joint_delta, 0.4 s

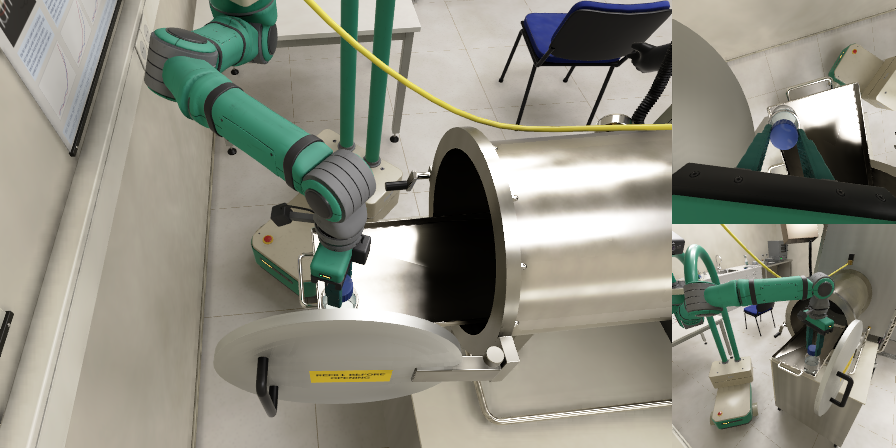R joints -27 118 -104 63 -58 91 156, 439 597 133, -1 0 -100, -93 -36 1, 45. Camera 738 834 861, -45 -37 -82, -63 78 0

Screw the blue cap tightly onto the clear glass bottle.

R501501493506500495533517
